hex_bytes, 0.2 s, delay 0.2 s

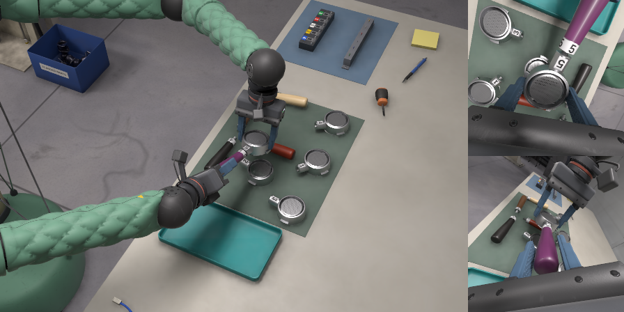R -60 1129 916, 50 35 79, 73 -66 -17, 39. L 16 1167 1033, -11 98 -18, -93 -4 37, 69. Camera 1291, -3 77 64, 100 3 0

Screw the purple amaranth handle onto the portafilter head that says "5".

8028048007EC7F7265A537FF80080080080080076C
